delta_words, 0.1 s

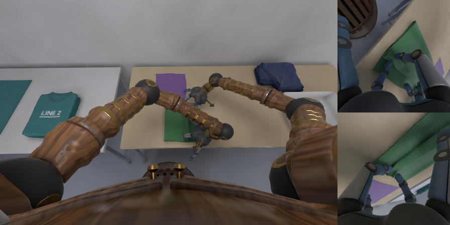R 139 868 516, -49 86 -10, -86 -50 -11, 19, tips 0 -20 178, 136 0 166, 0 18 177, -137 0 165. L 126 867 272, -51 84 17, -86 -50 -12, 16, tips 0 19 177, 137 0 165, 0 -16 176, -137 0 165. Base. Camera 1705, 0 89 47, 100 0 0

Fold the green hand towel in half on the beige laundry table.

R right 2 up 1 open 12t500495501i509500492m500507502r490500492 L right 2 up 1 open 16t500506502i509500492m500491503r492500493 B500500500
